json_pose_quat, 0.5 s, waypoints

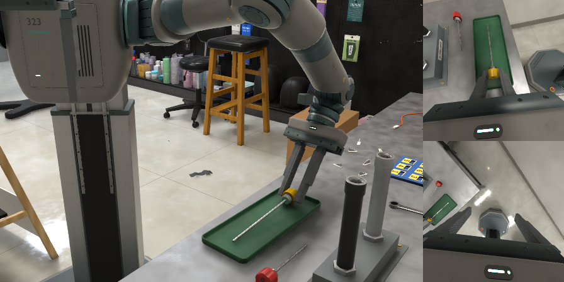R 596 91 326, 0 0 -100, 0 -100 0, 128. L 367 541 27, 43 -40 -81, -68 -73 0, 31. Camera 1237 353 506, -93 1 -37, 1 100 0
{"right": {"position": [0.596, 0.091, 0.326], "rotation": [0.001, 1.000, 0.000, -0.001], "gripper": 0.128}, "left": {"position": [0.367, 0.541, 0.027], "rotation": [0.113, 0.886, -0.348, 0.285], "gripper": 0.031}}

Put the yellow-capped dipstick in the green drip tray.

{"right": {"rotation": [0.000, 1.000, 0.000, -0.001]}, "left": {"position": [0.367, 0.541, 0.024], "rotation": [0.114, 0.885, -0.347, 0.288], "gripper": 0.000}}
